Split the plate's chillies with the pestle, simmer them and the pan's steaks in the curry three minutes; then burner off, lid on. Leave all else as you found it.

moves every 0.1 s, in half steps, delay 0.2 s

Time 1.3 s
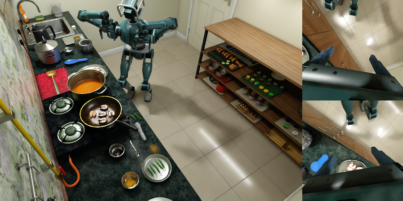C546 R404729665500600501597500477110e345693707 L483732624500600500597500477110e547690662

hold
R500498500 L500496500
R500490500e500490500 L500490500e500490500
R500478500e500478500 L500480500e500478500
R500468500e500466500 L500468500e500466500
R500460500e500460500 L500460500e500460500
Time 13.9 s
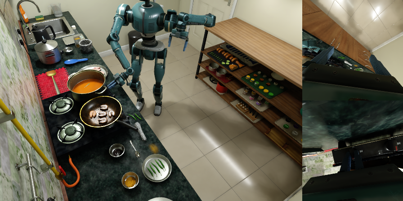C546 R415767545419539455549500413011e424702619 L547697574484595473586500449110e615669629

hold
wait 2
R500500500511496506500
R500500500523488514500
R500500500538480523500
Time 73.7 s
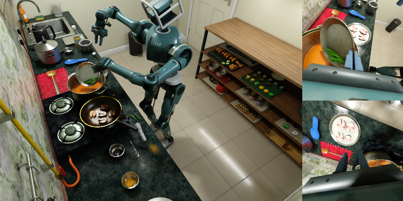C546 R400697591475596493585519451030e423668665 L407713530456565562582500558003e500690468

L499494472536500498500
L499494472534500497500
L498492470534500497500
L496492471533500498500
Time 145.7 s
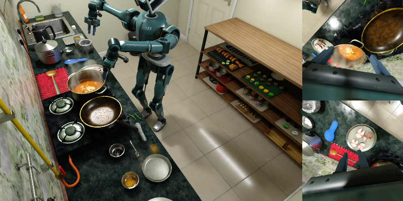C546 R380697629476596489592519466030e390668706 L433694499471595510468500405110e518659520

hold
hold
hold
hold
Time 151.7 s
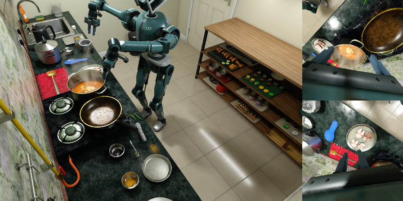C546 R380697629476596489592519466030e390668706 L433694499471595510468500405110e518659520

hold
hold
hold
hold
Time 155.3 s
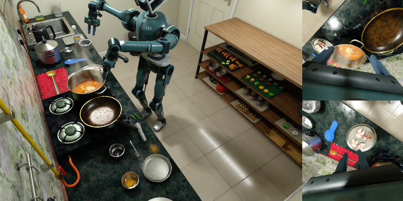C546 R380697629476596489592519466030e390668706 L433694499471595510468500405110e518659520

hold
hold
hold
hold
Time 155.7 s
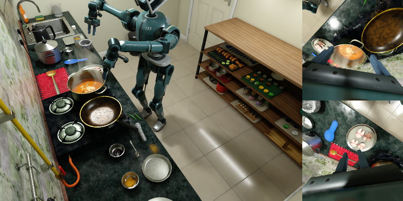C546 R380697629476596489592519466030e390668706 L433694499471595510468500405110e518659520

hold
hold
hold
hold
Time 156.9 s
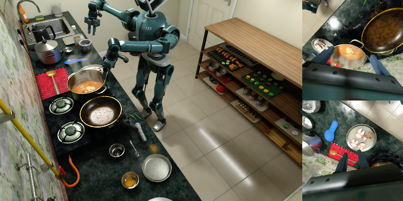C546 R380697629476596489592519466030e390668706 L433694499471595510468500405110e518659520

hold
hold
hold
hold
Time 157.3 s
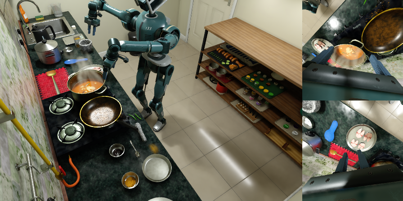C546 R380697629476596489592519466030e390668706 L433694499471595510468500405110e518659520

hold
hold
hold
hold
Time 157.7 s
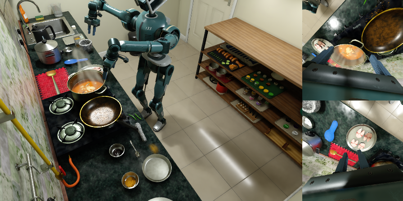C546 R380697629476596489592519466030e390668706 L433694499471595510468500405110e518659520

hold
hold
hold
hold
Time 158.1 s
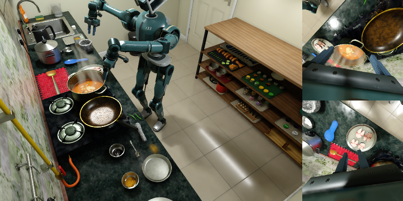C546 R380697629476596489592519466030e390668706 L433694499471595510468500405110e518659520

hold
hold
hold
hold
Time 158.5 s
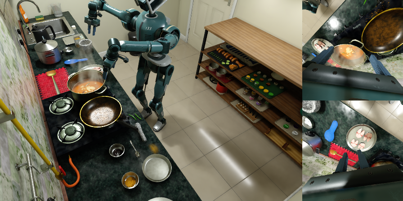C546 R380697629476596489592519466030e390668706 L433694499471595510468500405110e518659520

hold
hold
hold
hold
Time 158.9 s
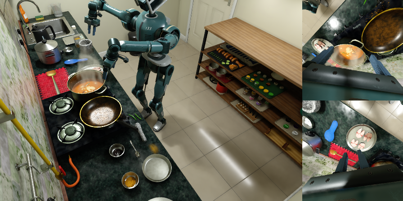C546 R380697629476596489592519466030e390668706 L433694499471595510468500405110e518659520

hold
hold
hold
hold
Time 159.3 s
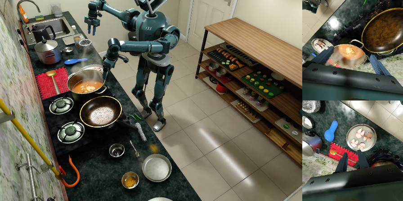C546 R380697629476596489592519466030e390668706 L433694499471595510468500405110e518659520

hold
hold
hold
hold
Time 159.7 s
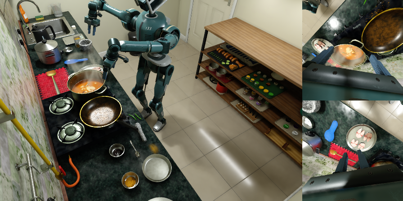C546 R380697629476596489592519466030e390668706 L433694499471595510468500405110e518659520

hold
hold
hold
hold
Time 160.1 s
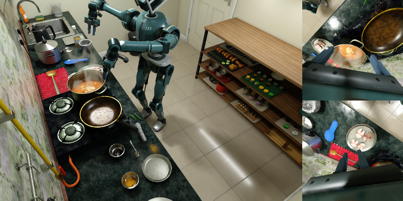C546 R380697629476596489592519466030e390668706 L433694499471595510468500405110e518659520

hold
hold
hold
hold
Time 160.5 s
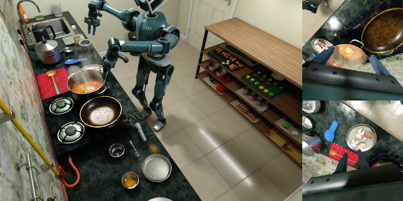C546 R380697629476596489592519466030e390668706 L433694499471595510468500405110e518659520

hold
hold
hold
hold
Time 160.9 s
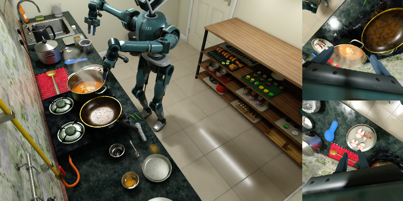C546 R380697629476596489592519466030e390668706 L433694499471595510468500405110e518659520

hold
hold
hold
hold
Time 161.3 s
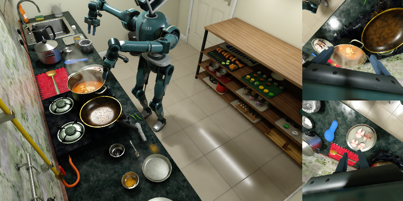C546 R380697629476596489592519466030e390668706 L433694499471595510468500405110e518659520

hold
hold
hold
hold
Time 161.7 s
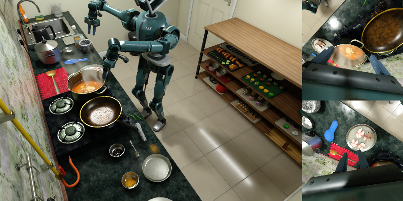C546 R380697629476596489592519466030e390668706 L433694499471595510468500405110e518659520

hold
hold
hold
hold
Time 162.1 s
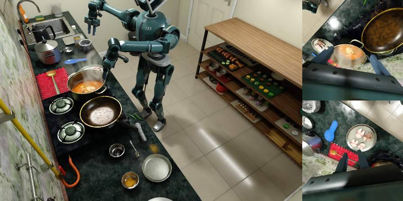C546 R380697629476596489592519466030e390668706 L433694499471595510468500405110e518659520

hold
hold
hold
hold
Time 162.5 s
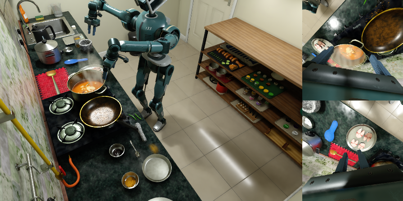C546 R380697629476596489592519466030e390668706 L433694499471595510468500405110e518659520

hold
hold
hold
hold
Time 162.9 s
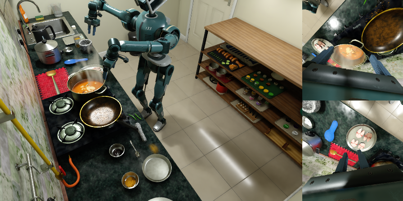C546 R380697629476596489592519466030e390668706 L433694499471595510468500405110e518659520

hold
hold
hold
hold
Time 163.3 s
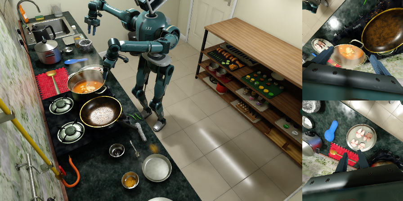C546 R380697629476596489592519466030e390668706 L433694499471595510468500405110e518659520

hold
hold
hold
hold
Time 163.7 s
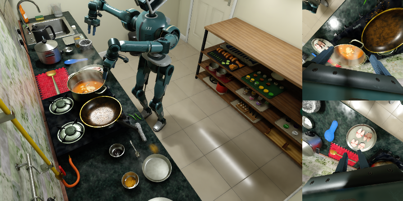C546 R380697629476596489592519466030e390668706 L433694499471595510468500405110e518659520

hold
hold
hold
hold
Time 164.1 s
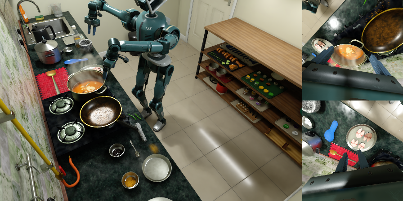C546 R380697629476596489592519466030e390668706 L433694499471595510468500405110e518659520

hold
hold
hold
hold
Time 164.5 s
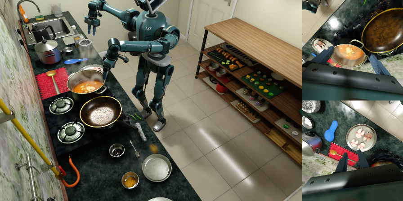C546 R380697629476596489592519466030e390668706 L433694499471595510468500405110e518659520

hold
hold
hold
hold
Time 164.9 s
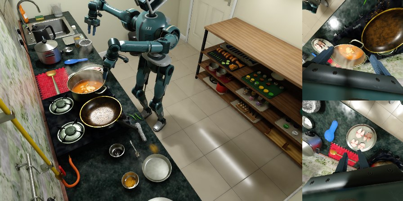C546 R380697629476596489592519466030e390668706 L433694499471595510468500405110e518659520

hold
hold
hold
hold
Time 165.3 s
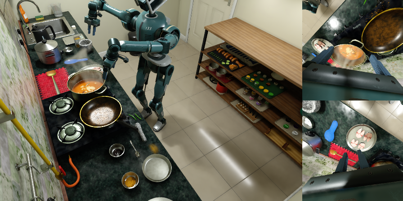C546 R380697629476596489592519466030e390668706 L433694499471595510468500405110e518659520

hold
hold
hold
hold
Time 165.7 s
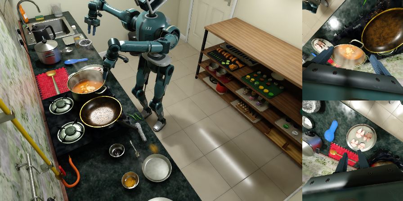C546 R380697629476596489592519466030e390668706 L433694499471595510468500405110e518659520

hold
hold
hold
hold
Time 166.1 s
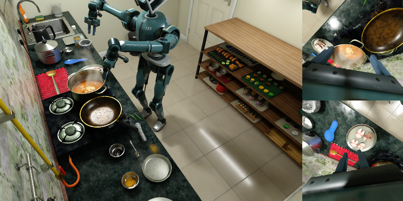C546 R380697629476596489592519466030e390668706 L433694499471595510468500405110e518659520

hold
hold
hold
hold
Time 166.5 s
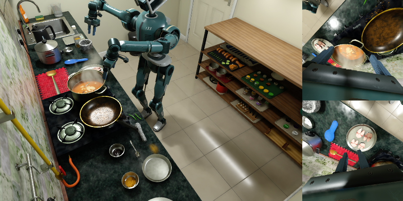C546 R380697629476596489592519466030e390668706 L433694499471595510468500405110e518659520

hold
hold
hold
hold
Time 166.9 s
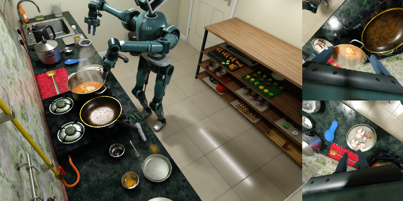C546 R380697629476596489592519466030e390668706 L433694499471595510468500405110e518659520

hold
hold
hold
hold
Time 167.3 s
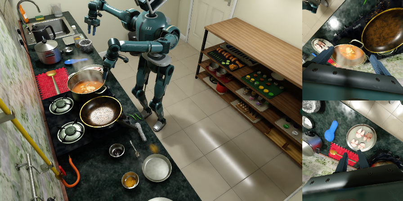C546 R380697629476596489592519466030e390668706 L433694499471595510468500405110e518659520

hold
hold
hold
hold
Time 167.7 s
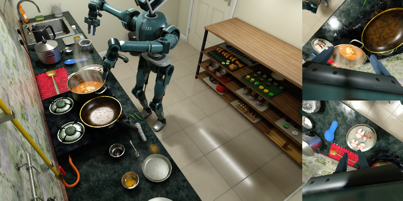C546 R380697629476596489592519466030e390668706 L433694499471595510468500405110e518659520

hold
hold
hold
hold
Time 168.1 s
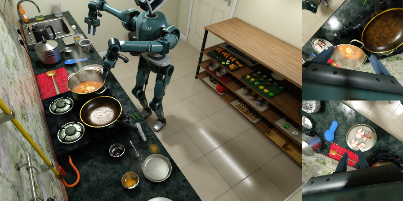C546 R380697629476596489592519466030e390668706 L433694499471595510468500405110e518659520

hold
hold
hold
hold
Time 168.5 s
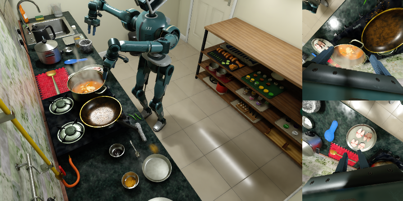C546 R380697629476596489592519466030e390668706 L433694499471595510468500405110e518659520

hold
hold
hold
hold
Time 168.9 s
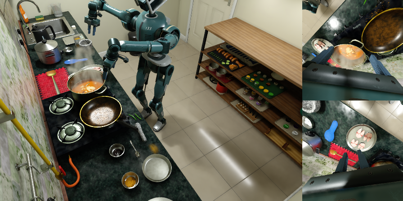C546 R380697629476596489592519466030e390668706 L433694499471595510468500405110e518659520

hold
hold
hold
hold
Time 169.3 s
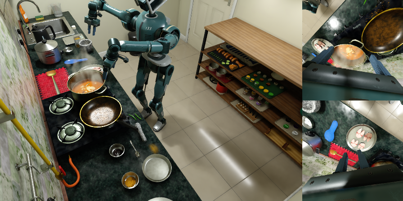C546 R380697629476596489592519466030e390668706 L433694499471595510468500405110e518659520

hold
hold
hold
hold
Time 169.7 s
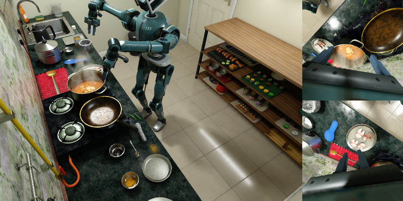C546 R380697629476596489592519466030e390668706 L433694499471595510468500405110e518659520

hold
hold
hold
hold
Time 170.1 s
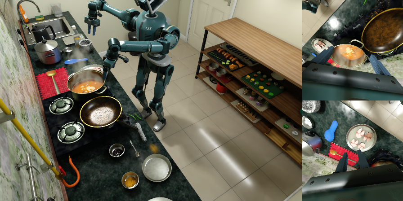C546 R380697629476596489592519466030e390668706 L433694499471595510468500405110e518659520

hold
hold
hold
hold
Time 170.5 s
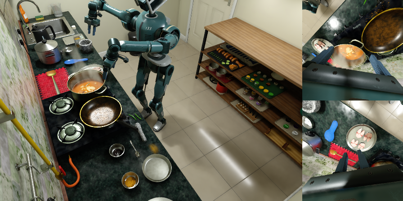C546 R380697629476596489592519466030e390668706 L433694499471595510468500405110e518659520

hold
hold
hold
hold
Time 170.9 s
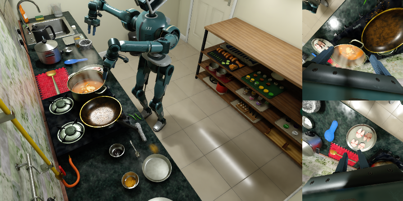C546 R380697629476596489592519466030e390668706 L433694499471595510468500405110e518659520

hold
hold
hold
hold
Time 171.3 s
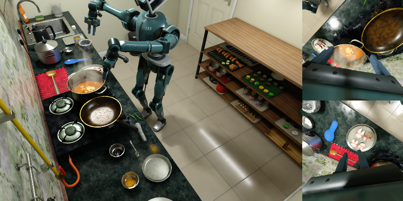C546 R380697629476596489592519466030e390668706 L433694499471595510468500405110e518659520

hold
hold
hold
hold
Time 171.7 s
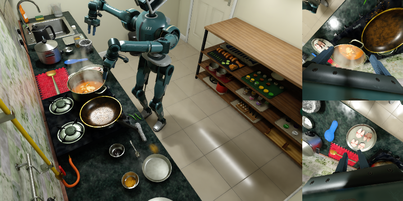C546 R380697629476596489592519466030e390668706 L433694499471595510468500405110e518659520

hold
hold
hold
hold
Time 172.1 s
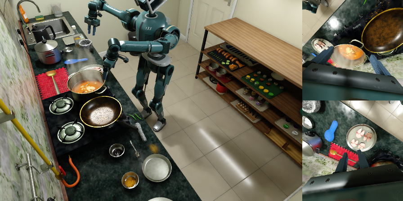C546 R380697629476596489592519466030e390668706 L433694499471595510468500405110e518659520

hold
hold
hold
hold
